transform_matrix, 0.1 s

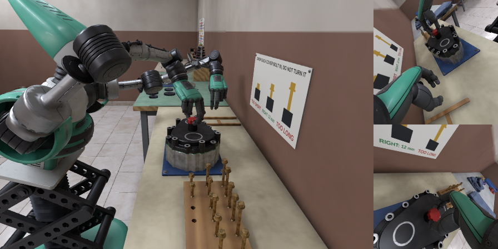R 537 -23 145, 0 1 -100, 57 -82 0, 28, tips 14 25 124, 24 68 125, 6 69 125, -10 43 56, -22 42 51. L 647 226 118, -1 2 -100, 0 100 2, 30, tips 15 -24 124, 24 -69 125, 6 -69 125, -10 -40 66, -21 -39 60. Base. Camera 485 -762 429, 4 92 -38, 100 -4 1
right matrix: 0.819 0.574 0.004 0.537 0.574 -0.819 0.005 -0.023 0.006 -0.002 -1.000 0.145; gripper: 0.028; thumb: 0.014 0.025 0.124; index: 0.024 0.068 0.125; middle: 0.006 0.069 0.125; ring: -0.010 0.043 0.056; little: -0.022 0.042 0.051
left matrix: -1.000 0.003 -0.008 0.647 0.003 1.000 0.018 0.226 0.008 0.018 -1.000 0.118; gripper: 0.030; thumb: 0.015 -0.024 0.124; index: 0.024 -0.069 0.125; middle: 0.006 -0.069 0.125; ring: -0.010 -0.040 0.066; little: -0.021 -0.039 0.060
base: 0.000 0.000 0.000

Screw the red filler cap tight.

right matrix: 0.980 0.200 0.002 0.537 0.200 -0.980 0.002 -0.022 0.002 -0.002 -1.000 0.146; gripper: 0.014; thumb: 0.017 0.039 0.121; index: 0.023 0.063 0.124; middle: 0.006 0.063 0.123; little: -0.021 0.042 0.051
left matrix: -1.000 0.003 -0.008 0.647 0.003 1.000 0.018 0.226 0.008 0.018 -1.000 0.119; thumb: 0.015 -0.025 0.124; ring: -0.010 -0.041 0.066; little: -0.021 -0.039 0.059
